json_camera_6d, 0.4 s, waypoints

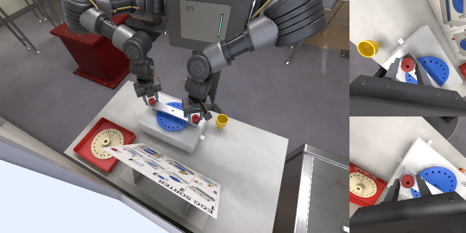R -112 -77 803, 6 54 84, 94 -31 13, 42. L 92 6 736, 6 54 84, -99 16 -3, 42. Base. Camera 787, -6 -54 -84
{"right": {"position": [-0.112, -0.077, 0.803], "rotation": [-0.332, -0.781, 0.529, 0.941, -0.310, 0.134], "gripper": 0.042}, "left": {"position": [0.092, 0.006, 0.736], "rotation": [0.149, 0.827, -0.543, -0.987, 0.155, -0.034], "gripper": 0.042}, "base": [0.000, 0.000, 0.000]}

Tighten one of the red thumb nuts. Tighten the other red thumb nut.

{"right": {"position": [-0.112, -0.077, 0.802], "rotation": [-0.961, -0.194, 0.195, 0.268, -0.818, 0.509], "gripper": 0.042}, "left": {"position": [0.092, 0.006, 0.737], "rotation": [0.894, 0.347, -0.285, -0.445, 0.766, -0.464], "gripper": 0.042}, "base": [0.000, 0.000, 0.000]}
